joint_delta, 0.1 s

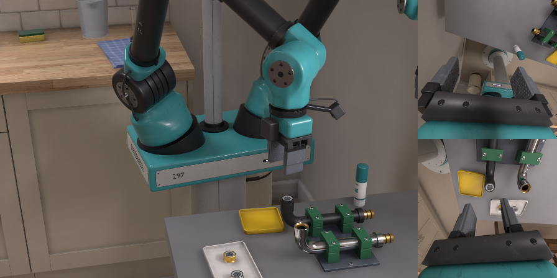R joints -26 35 101 -22 56 123, 594 -68 172, -1 -1 -100, 99 12 -1, 46. L joints -9 21 98 -22 66 19, 585 290 261, 0 0 -100, 0 -100 0, 94. Camera 1587 -550 730, -86 28 -42, 32 95 -2

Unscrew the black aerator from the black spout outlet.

R506519512493465618500
